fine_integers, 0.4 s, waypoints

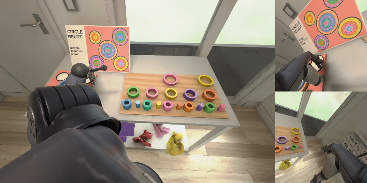R 498 -101 348, 0 0 -100, 100 0 0, 96, tips 15 -12 123, 21 106 124, 4 106 125, -13 107 122, -28 104 102. L 226 622 70, 3 10 -100, -36 -93 -10, 26, tips 15 -26 125, 24 -68 126, 6 -68 125, -10 -40 66, -22 -40 59. Base. Head 49 52. Camera 99 57 610, 40 47 -79, 76 -66 0
49846,-10065,34800,22212,22208,-3,9600,1496,-1194,12310,2111,10563,12425,395,10617,12530,-1254,10667,12163,-2815,10435,10223,22550,62198,7039,-29893,5649,-172,2637,1496,-2628,12491,2358,-6779,12584,639,-6752,12482,-980,-4013,6596,-2182,-3958,5907,0,0,0,8557,9059

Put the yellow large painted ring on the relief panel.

49861,-10060,34790,22214,22213,-4,9600,1493,-1193,12310,2112,10562,12425,393,10616,12531,-1256,10666,12164,-2816,10434,10224,35855,54253,6974,-28521,11027,-484,2636,1484,-2585,12434,2354,-6773,12586,630,-6792,12478,-983,-4003,6592,-2086,-3863,5998,-4,2,-2,8553,9059
